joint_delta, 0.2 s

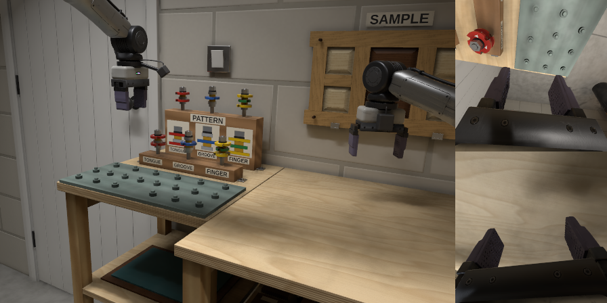R joints -13 8 -32 121 0 -106 32, 250 -99 129, 0 0 -100, 0 -100 0, 94. L joints 26 79 -57 98 75 -62 -94, 376 535 202, 1 0 -100, -92 39 -1, 60. Torso joints 775. Base. Camera -631 189 325, 97 7 -24, 8 -100 3

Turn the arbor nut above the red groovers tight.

R500500500500500500500500 L495509500505504500533500 B500500500
